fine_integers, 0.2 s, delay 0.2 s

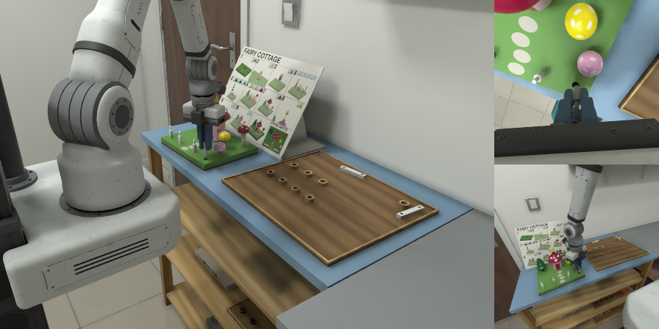R 421 249 869, 1 0 -100, 49 -87 0, 10. Base. Camera -125 -709 1342, 53 73 -44, 81 -58 1
42096,24917,86938,30350,8024,80,1034,0,0,0

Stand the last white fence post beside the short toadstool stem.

42094,25153,86540,30312,8123,81,31,17,2,-1
